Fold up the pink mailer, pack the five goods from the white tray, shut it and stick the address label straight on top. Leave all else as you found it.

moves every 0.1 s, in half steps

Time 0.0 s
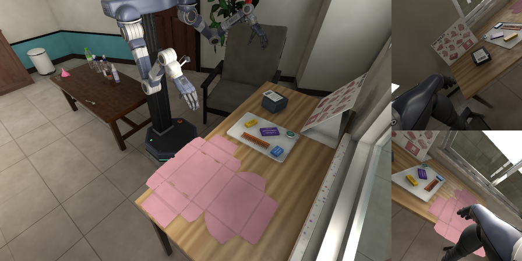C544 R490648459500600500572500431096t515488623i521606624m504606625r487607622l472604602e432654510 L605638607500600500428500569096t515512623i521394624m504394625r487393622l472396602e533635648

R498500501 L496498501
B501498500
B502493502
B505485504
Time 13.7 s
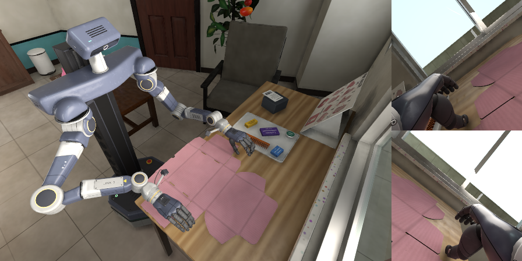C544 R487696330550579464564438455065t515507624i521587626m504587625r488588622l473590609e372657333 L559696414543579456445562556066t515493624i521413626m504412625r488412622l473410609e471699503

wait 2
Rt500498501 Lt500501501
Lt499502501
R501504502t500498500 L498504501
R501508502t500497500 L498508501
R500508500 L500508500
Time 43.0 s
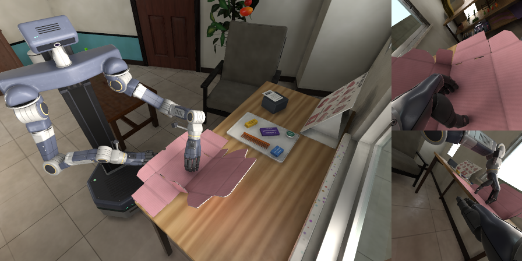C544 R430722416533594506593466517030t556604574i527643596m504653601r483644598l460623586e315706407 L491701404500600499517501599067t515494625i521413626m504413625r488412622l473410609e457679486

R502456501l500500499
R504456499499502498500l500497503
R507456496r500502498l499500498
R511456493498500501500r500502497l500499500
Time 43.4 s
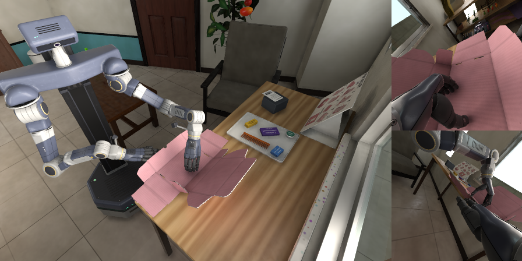C544 R430713416533594506593467516030t556604574i527643596m504653601r483643601l461618591e318705403 L491702404500600499517501599067t515494625i521413626m504413625r488412622l473410609e457679486

R511458489499500504500l499504495 Lt497496499
R514458484497500505500r499502497l499506493 Lm501498500
R518462481496500507500r498505494l499507491
R522466480496500509500r498507492l498507490 Lt497498500
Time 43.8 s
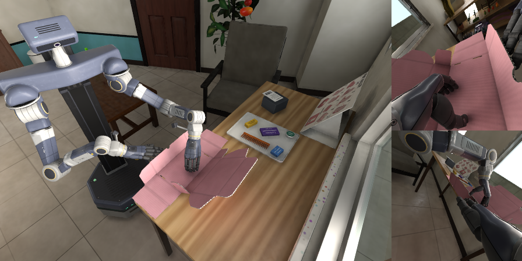C544 R433706413526596505595473517030t556604574i527643596m504653601r483642600l462618591e326699394 L491702403500600499517501599066t515492624i521412625m503411625r488412622l473410609e457679486

R525468477496500509500l497507490 Lm501500501
R528474472497500511500r498506493l497506491 Li500501500
R529482470497500511500r497504495l497505492 Lt498499500m501501501
R531490469497502513500l498503493
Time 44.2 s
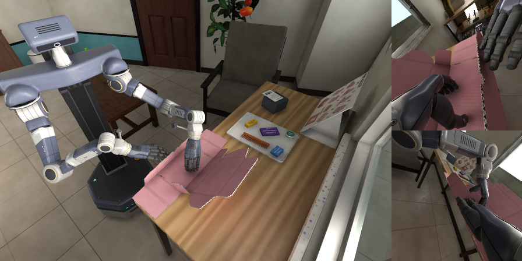C544 R439700407518598503597482518030t556604574i527643596m504653601r484646596l460624585e336691386 L491702403500600499516501599066t515492624i521412625m504411625r488412622l473410609e457679486

R531496469497502513500l499500498 Lt498500501i499501500
R528504474499502513500r495502497l500500499 Lm501502501
R523508477499502511500l501499502e527472485 Li500501500
R513508486r495502498l501498503
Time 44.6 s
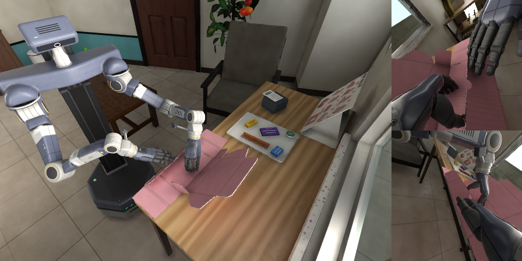C544 R444700403510599501598490518030t556604574i527643596m504653601r484647594l460624583e344684382 L491702403500600499517501599065t515493625i521413625m504412625r488412622l473410609e457679486

R504506493r495502498l500499502 Lt498501500
Rr495500500 Lm502502501
hold
R495504497
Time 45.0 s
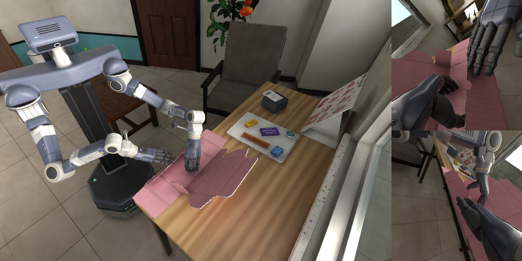C544 R444700402511599501598489518030t556604574i527643596m504653601r482649593l460623585e344683381 L491702403500600499517501599065t515493624i521413625m504412625r488412622l473410609e457679486

R473504499503496495500r496499501 L500524506502502501500
R448502499503488489500r496498503 L499522504t497501500
R440504485502482493500 L497522505
R441508466502478501500r499495506 Lt497502500m500502501
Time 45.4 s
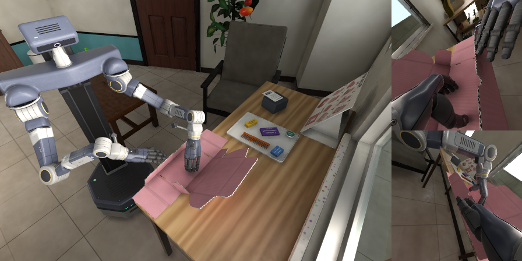C544 R434700401517598504594483529030t556604574i527643596m504653601r479649593l460623585e335689382 L491702403501600499517501599065t515493624i521413625m505412625r488412622l473410609e457679486

R442512451502476506500r500495507
R442510445500474506500r502499501
R446512438500472506500r503501498
R451512430501472504500l499499501 Lm500501500
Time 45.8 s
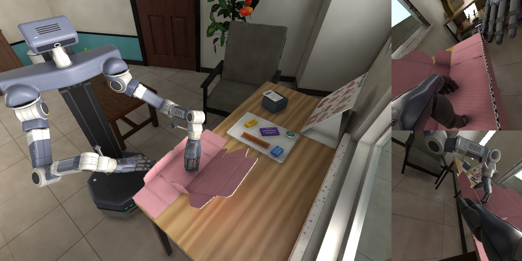C544 R422702388513599506587485548030t556604574i527643596m504653601r482643600l461623585e326689379 L491702403501600499517501599066t515494625i521413625m504413625r488412622l473410609e457679486

R456512427501472502500
R465512429501472502500
R495508443501478502500r500503497e513464472
R526502458501484502500 L500522508502500501500i500499500
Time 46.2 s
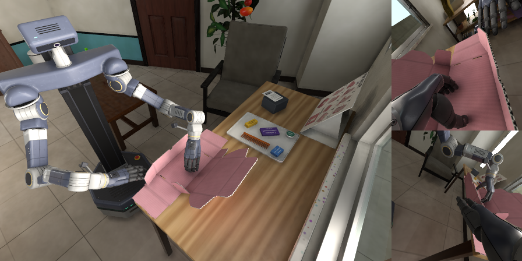C544 R418703374511599509576486563030t556604574i527643596m504653601r482644599l461622586e325684374 L491702403501600499517500599066t515494624i521413625m504413625r488412622l473410609e457679486

R541502468501486502500r500503496
R549500473500488500500r500502497
R553498482498490501500r500500499
R556496492498494501500
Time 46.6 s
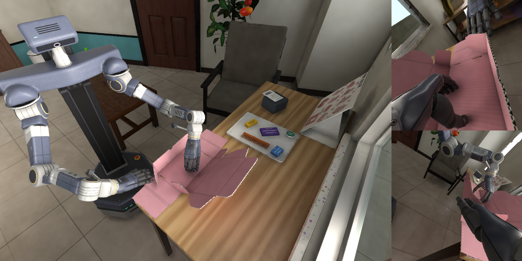C544 R428703369510599510570486570030t556604574i527643596m504653602r484645597l460622586e337675371 L491702403501600500517500599066t514493625i521413625m504413625r488412622l473410609e457679486

R554496502500496500500r498500500
R554498510500498500500 Lm501501501
R551498522
R544500532498498501500 Lt499502499
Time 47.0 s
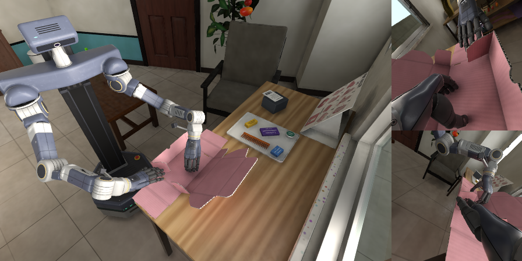C544 R440703372510599511569486571029t556604574i526643597m504653602r482645597l460622586e348668373 L491702403501600500517500599066t515493625i521413625m504413625r488412622l473410609e457679486

R533500539498496501500i501500500 L500522506
R523502539500494500500i501500500
R511502526 Lt499502500
R503500510
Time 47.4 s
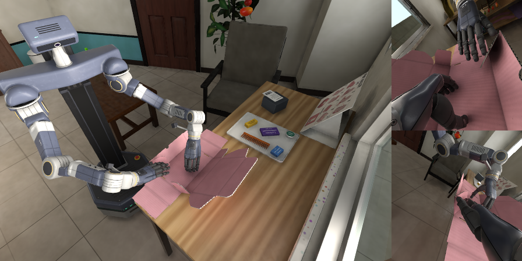C544 R444703378509599511567486573029t556604574i526643597m504653602r482645597l460622586e353668375 L491702403501600499517501599066t515494624i521413625m504413625r488412622l473410609e457679487

Lm500501501
hold
Lt499502501m500501502
hold
R499502498
Lt499503500
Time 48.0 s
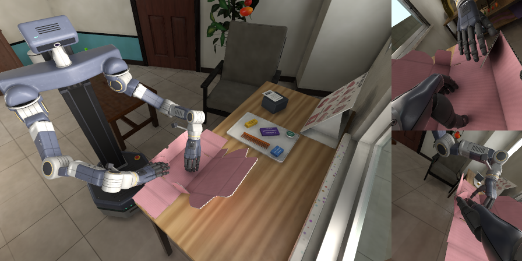C544 R444703378509599511567486573029t556604574i527643597m504653602r482645597l460622586e353668375 L491701403501600499517501599066t515493625i521412625m504413626r488412622l473410609e457679486

Ri501500501 L500522506
R500500500
Ri501500500
Ri501499501 Lm499500501
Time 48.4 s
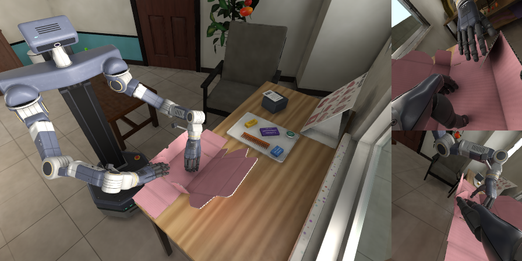C544 R444703378509599511567486573030t556604574i527643598m504653602r482645597l460622586e353668375 L491701403501600499517501599066t515494625i521412625m504413626r488412622l473410609e457679486

hold
R486502487499502498500i501501499 Lm499499500
R463502460499508498500e459514480 L502522506
R443502443501514498500i500501498e443520474 L501522504502498501500
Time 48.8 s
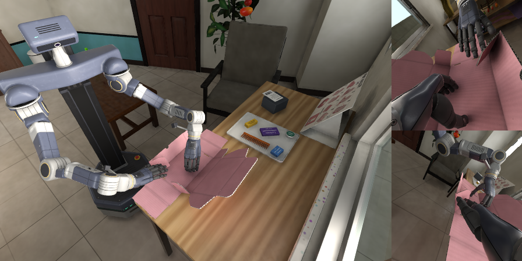C544 R440703374511599510569485571030t556604574i527644597m504653602r482645597l460622586e349669373 L491702403500600499517501599066t515494625i521412625m504413625r488412622l473410609e457679486

R439502442503514497500i500500499e439524481 L503520503502496501500m500499501
R432508456505520495500i499500500e425540491
R418514478508528492500
R404518496509532487500
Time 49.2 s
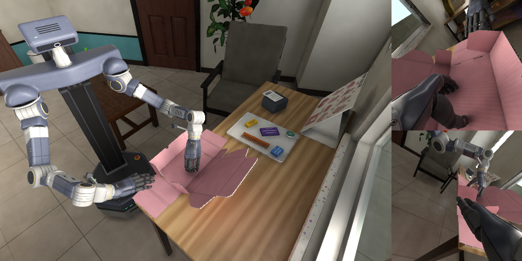C544 R427704365516598511577481561030t556604574i527644596m504653602r482645597l460622586e330680372 L491702403500600499516501599067t515494624i521413625m505414625r488412622l473410609e457679486

R397520509509536487500i500499501 Lm499498501
R405526515509536487500 Lt500501500
R419534515507534488500 Lm498497501
R443546511505530488500
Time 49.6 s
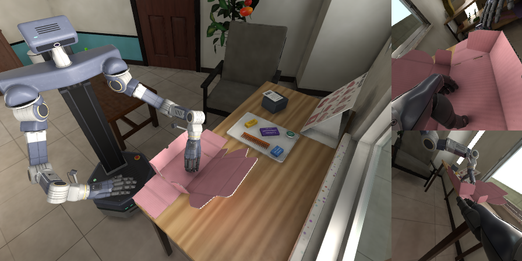C544 R404710367532594511588466533030t556604574i527643597m504653602r482645597l460622586e309699391 L491702403500600499516501599067t515494624i521412625m505413625r488412622l473410609e457679486

R471562508504522491500
R494566502502516493500 Li500501500
R511556493503512495500
R524534481501508498500
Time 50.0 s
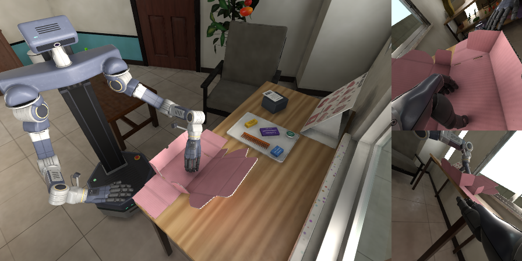C544 R401723366540591508589460519030t556604574i527643597m504653602r482645597l460622586e307706407 L491702403500600499516500599067t515494624i521412625m504413625r488412622l473410609e457679486

R536510472 Lt500501500m499497502
R536482472498498501500
R524456481499490502500e508474436
R514440484499484504500
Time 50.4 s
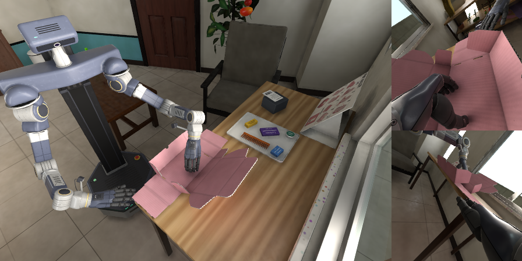C544 R408720361539592509589460521030t556604574i527643597m504653602r482645597l460622586e309702396 L491702403500600499516501599066t515494624i521413625m504413625r488412622l473410609e457679486

R517436479498480507500 Lm499496501
R527436476498476507500m500500501 L501520504
R531438477498476507500 Lt501500500
R537440482498476507500m499501499
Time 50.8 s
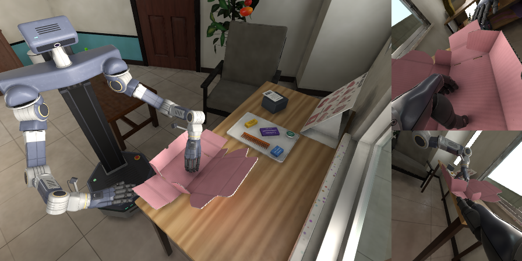C544 R412706356532594513586466537029t556604574i527643597m505651604r482645597l460622586e316690379 L491702403500600499516501599066t515494624i521413625m504413625r488412622l473410609e457679486

R542440487498474507500m499502498
R546442492496474507500m499502498
R548442500496474507500m499503497 Lm500496501
R546444511495478505500m499502497 Li500499500
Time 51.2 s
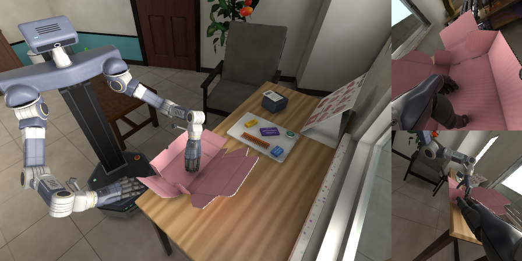C544 R421693354523596517578472556028t556604574i529643597m504651605r482645597l460622586e330674368 L491702403501600499515501599066t515493624i521413625m503412625r488412622l473410609e457679486

R545448523493482506500i497500500m499503496
R543454536494488508500m499503496e546450492
R541460547494494508500m500504495 Lm501497502
R529474540495498505500m500504495 Lt500502500
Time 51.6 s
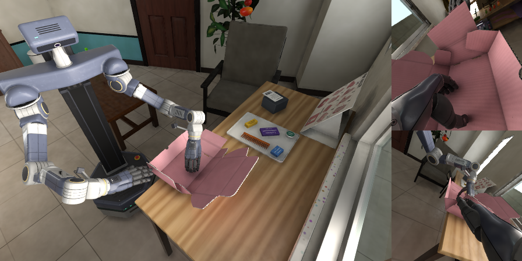C544 R431683361516598514573479565029t556604574i526643597m503653602r482645597l460622586e341663366 L491702403501600499515501599066t515493624i521413625m503412625r488412622l473410609e457679486

R513490519m501503496
R503498503
hold
Rm501501499 Lt499502500
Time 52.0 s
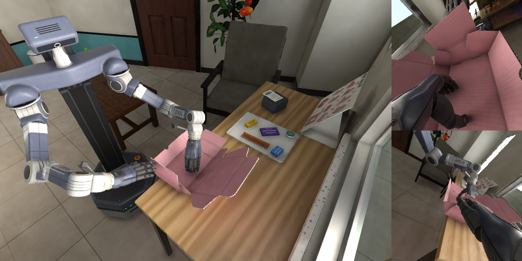C544 R433682364515598513573480565030t556604574i526643597m504655600r482645597l460622586e342662366 L491702403501600499515501599066t516493624i521412625m504412626r488412622l473410609e457679486

R488508485498502501500
R470520456497506503500m501500500 Lm501498501
R460528444492510502500m500499501 Lt499503501
R464528451482512501500m500498502
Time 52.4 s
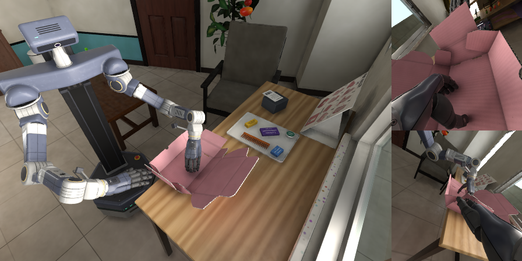C544 R427685356515598509576483562030t556604574i526643597m505655600r482645597l460622586e338664365 L491702403501600499515501599066t515493624i521412625m504412626r488412622l473410609e457679486

R469526463475514500500
R473522468471514501500m500499501 Lm502498501
R479516476477510500500e466512497
R491508490e482502496 Lt498504499
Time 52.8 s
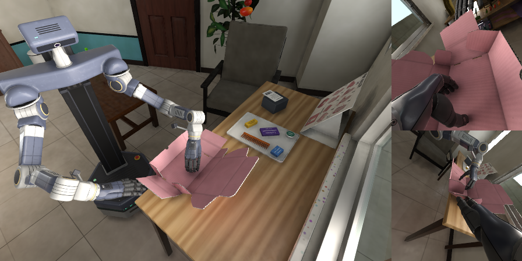C544 R421690348514598489582494557030t556604574i526643597m505653602r482645597l460622586e329668364 L491701403501600499515500599066t516493625i521412625m504412626r488412622l473410609e457679486

R499502498498502501500
hold
hold
Rt503498501i500499502m500500501 Lm501498501
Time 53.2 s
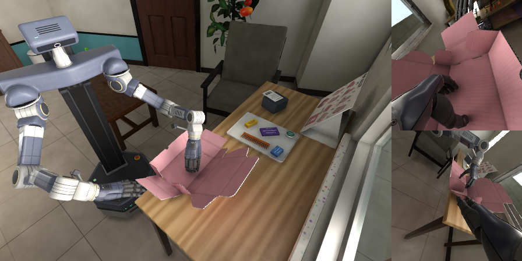C544 R421690347514598488583495556029t556604574i526643597m505653602r482645597l460622586e329668364 L491702403501600499515501599066t515493624i521412625m504412625r488412622l473410609e457679486

Rt519481511i499491510m500494506r501498503
Rt521453530i497481518m499481516r502489511l502498503
Rt500425543i496472521m499466519r504477518l505493508
Rt456410540i496474517m500465515r504475517l509487513
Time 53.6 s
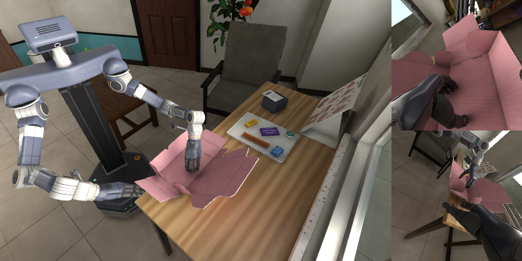C544 R421690347514598489583495556053t576561603i524625614m504634617r484634608l462620589e329668364 L491702403501600499515501599066t515493624i521412625m504412625r488412622l473410609e457679486

Rt445428522i498481510m500475509r503475513l510485513
Rt458458504i499491504m500486503r502483507l507490508 Lt498504499m501499500
Rt482481497
Rt489493498l501498502 Lt498504500
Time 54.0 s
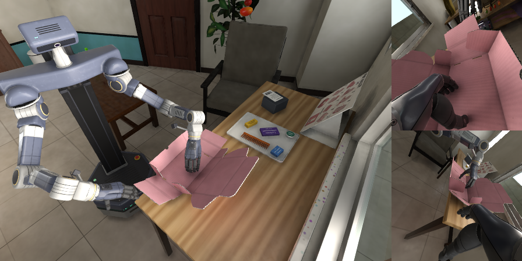C544 R421690347514598489583495556096t522490624i521606624m504607625r487608621l471605602e329668364 L491702403501600499515501599067t515494624i521412625m504412625r488412622l473410609e457679486

R498500501 Li500501500
Lm500499501 B500501500
R496500501 L493520506502500501500 B501503499
R494500502 L492520508t498504500 B502504498
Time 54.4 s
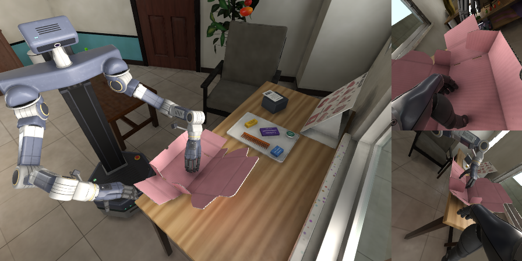C544 R421690347514598489583494556096t515488623i521606624m504606625r488607621l471604602e329668364 L491702403501600499515500599066t514494624i521413625m504412625r488412622l473410609e457679486

R494500502500498500500 L492520508 B502505498
R494500500 L489520507t499504500 B502506498
R491498498 L487520507 B503507498
R489500499 L486520508502500501500 B503508498
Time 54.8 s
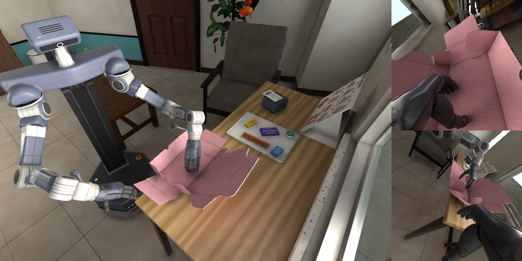C544 R421690347514598489583494556096t515488623i521606624m504606625r488607621l472604602e329669365 L491702403501600499515500599066t515494624i521413625m504412625r488412622l473410609e459681487

R487500499500498500500 L484520508502498501500m500499502 B504509497
R486500502 L482520509 B504510496
R485500500 L482520509 B504511496
R485500498500498500500 L480520509502500501500 B505512496
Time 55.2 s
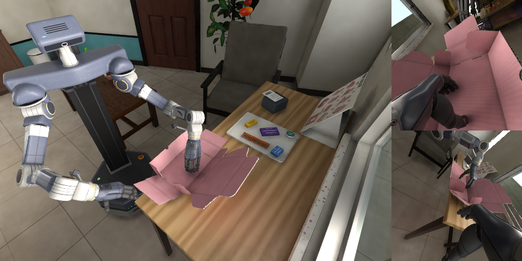C544 R421690347515598489583494556096t515488623i521606624m504606625r488607621l472604602e330670366 L491702403501600499515501599066t515494624i521413625m504412625r488412622l473410609e462683488

R484498500 L477520508502498501500 B505513496
R484500500501498502500 L477520508 B505513496
R481500499 L477520508503498503500m500499501 B506513495
R481500497500498500500 L475520509 B506514495
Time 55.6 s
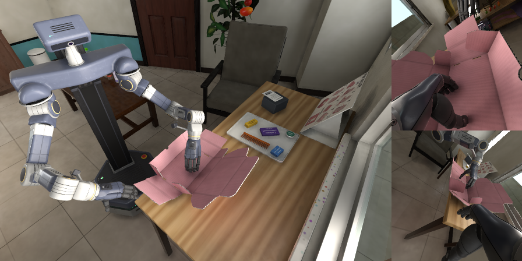C544 R421690347514598489583495556096t515488623i521606624m504606625r488607621l472604602e332671368 L491701403501600499515501599067t514494624i521413625m504412626r488412622l473410609e466685489

R481500497 L475520507504498501500t500503499 B506515495
R479500499500498500500 L475520509504498501500m500499500 B506515495
R479500499 L475520509502498501500 B506515495
R481500499500498500500 L475520509t500502500m500500501 B506515495
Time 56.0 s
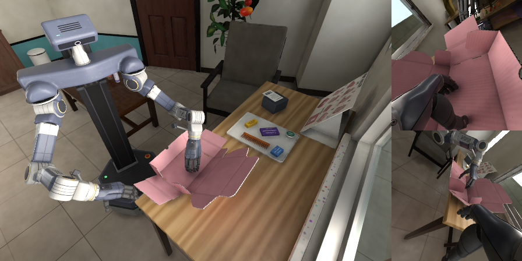C544 R421690347515598489583494556096t515488623i521606624m504606625r488607621l472604602e334672371 L491702403501600499515501599067t515495624i521413625m504412625r488412622l473410609e471688490

R479500499498496501500 L475520509504498501500e488510509 B506515495
R479500499 L475520509504496501500t500501501e488510509 B506516495
R481500499501498502500 L475520509m499501501 B506516495
R481500499 L475520509503498503500 B506515495
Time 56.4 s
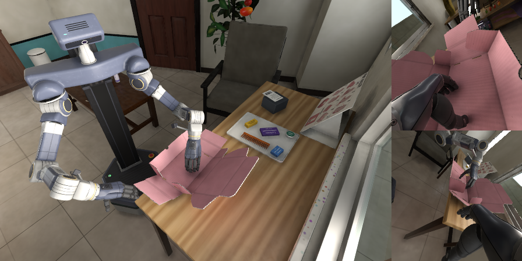C544 R421690348515598488582495556096t515488623i521606624m504606625r488607621l472604602e337673373 L491702403501600499515501599067t515494624i521413625m505411625r488412622l473410609e477690491

R481500497500498500500 L477520508t500501500m499502501 B506514495
R481500497 L479520508502498501500m499503501 B505514495
R483500498500498500500 L479520508502496499500 B505513495
R485498500 L480520509m499503501 B505512496
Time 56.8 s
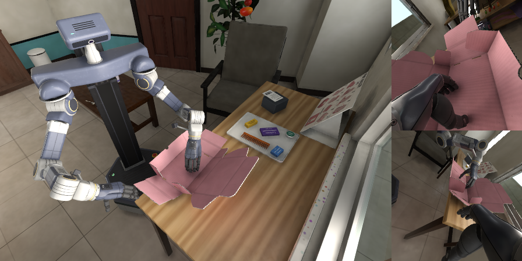C544 R422690348515598488583495556096t515488623i521606624m504606625r488607621l472604602e339674376 L491702403501600499515501599067t515493624i521413625m504411625r488412622l473410609e481692491

R485498500501498502500 L481520507 B505512496
R485500500 L483520507m499504500 B505511496
R487500499500498500500 L486520508502498501500 B504510496
R487500499 L487520507502496501500m499504501 B503510497
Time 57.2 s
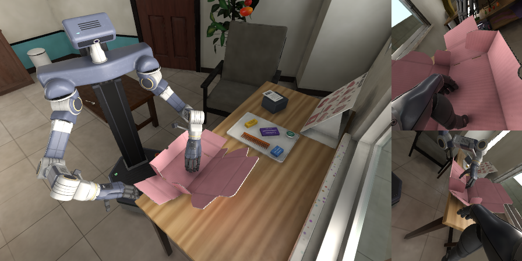C544 R422690348514598488582495556096t515488623i521606624m504606625r488607621l472604602e341674378 L491702403501600499516501599067t515494624i521413625m504411625r488412622l473410609e485693491

R488500501 L489520507t499501501m499504501 B503509497
R492498500 L492520508502498501500m499505501 B503507498
R494500500 L493520506 B503506498
R494500500500498500500 L493520506 B502505498
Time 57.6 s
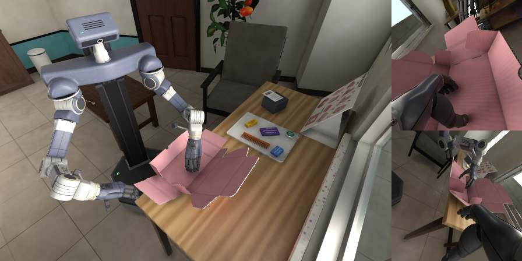C544 R422690348514598488583495556096t515488623i521606624m504606625r488607621l472604602e342674379 L491701403500600499515501599066t516493625i521413625m504412626r488412622l473410609e487694491

L498520507m499505500 B501504499
R498498501 L500520508 B501503500
L500520508
hold
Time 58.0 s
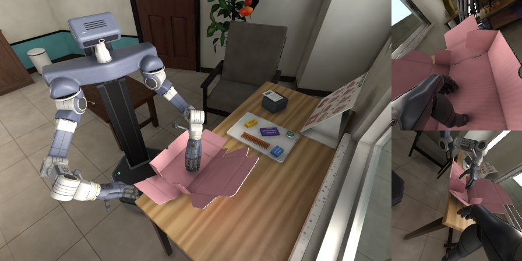C544 R422690348515598488582494556096t515488623i521606624m504606625r488607621l472604602e343674380 L492701403500600500515500599064t516492625i521413625m503414625r488412622l473410609e488694491

Lt498504499m500503500
Lt497504499
Lm501502500
Lt497504500m501502501
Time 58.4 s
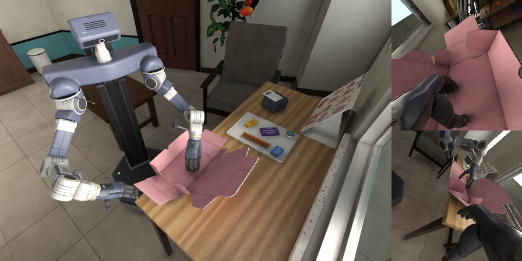C544 R422690348514598488582494556096t515488623i521606624m504606625r488607621l472604602e343674380 L492702403500600499515501599064t516492624i521413625m503414625r488412622l473410609e488694491

hold
Lm501501501
Lt496505500
hold
L502520506
R507484504503496503500 L501490502500500500500t496512499i500493500m501493501r500494500l500495498
R517450510510490508500 L501468502t495522497i500485500m501483501r500488500l499489495
R527424516515486510500 L501452502t500518498i500483499m500479500r500485500l500490495
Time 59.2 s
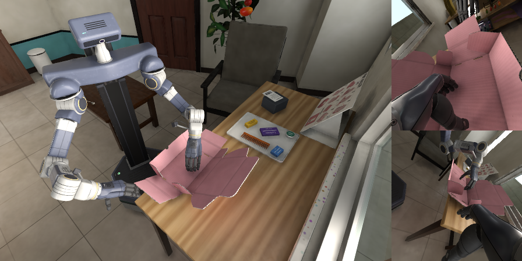C544 R424686349512599493580495559096t515488623i521606624m504606625r488607621l472604602e346670377 L492699403500600500515500599083t512504624i521405626m504406626r487406622l473407608e490693490

R530418519518486512500 L502446506499500502500t502509499m500487499
R539432531515488510500 L508448514498494507500i500496499r500493500l500493497
R558454547508490506500 L520458528498486515500t502498501l499494497
R574470561501492504500e553476498 L532466541497482521500l499494497
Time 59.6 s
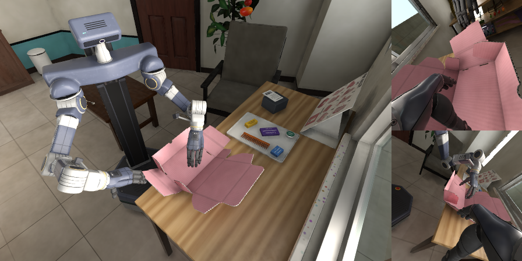C544 R431672354505600503575494565096t515488623i521606624m504606625r488607621l472604602e359658371 L493689405497600498511502599096t514513623i521394624m504393625r487394622l473400604e494689489

R583480571499494502500e554480502 L537468548496478526500
R584484575499496502500 L538468552497476528500
R583486573498496501500 L537470552497476530500
R585484571498496501500m500501500 L537472552497476530500
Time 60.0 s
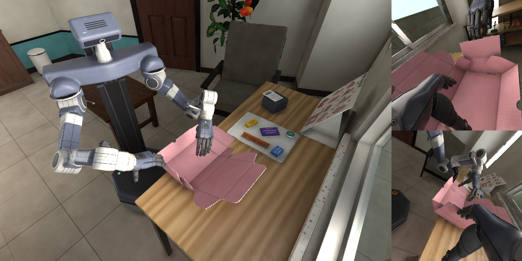C544 R452667371503600503572496569096t515488623i521606624m504606625r488607621l472604602e373654373 L502681417474596493491505599096t515512623i521394624m504393625r487393622l472396602e494690494

R585484573498496501500 L537472552497476528500e505496526
R586484575498496501500m500502500 L537472552497476528500e509492533
R583484573498496501500m500501500 L537470552497476528500e514486544
R578490568498496501500 L539474548497476530500e516480552
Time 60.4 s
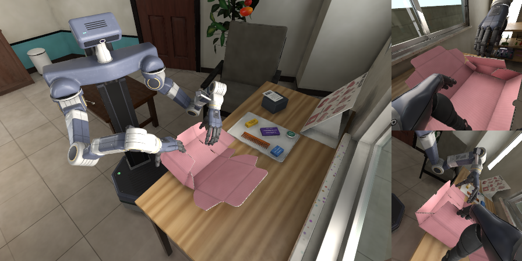C544 R472664387501600502570498572096t515488623i521605625m504607625r488607621l472604602e389648378 L510674428456588484471503596096t515512623i521394624m504393625r487393622l472396602e495688502

R567500559498496501500 L544480540498476533500e510482539
R546516542m500499500 L550490524498476538500e508488516
R520538520 L557502506497478544500
R503554505 L564510491499478550500
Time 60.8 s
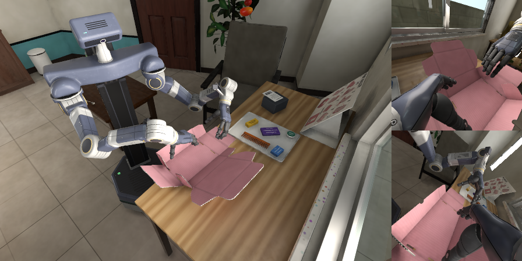C544 R483668396500600501568499573096t515488623i521606624m504606625r488607621l472605602e398648384 L521672433436571473455494589096t515512623i521394624m504393625r487393622l472396602e498685507

R498560501e489530499 L567514487499478550500
R496560501 L567514488499478550500
R496560501 L567516488497478550500
R496560501500498500500 L565516489497476550500
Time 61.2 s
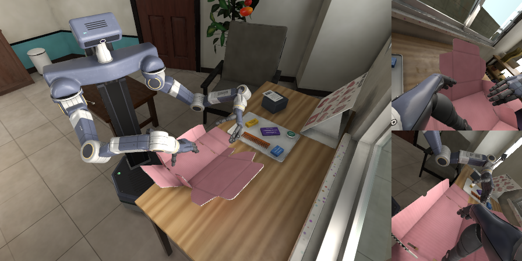C544 R483681396501600501568499573096t515488623i521606624m504606625r488607621l472605602e395655384 L536674430418541460447475581096t515512623i521394624m504393625r487393622l472396602e502681503

R496560499 L565516489499476552500
R496560501 L563516488499478550500
R498558501 L556516485498478548500
R498550501 L538514478500482539500
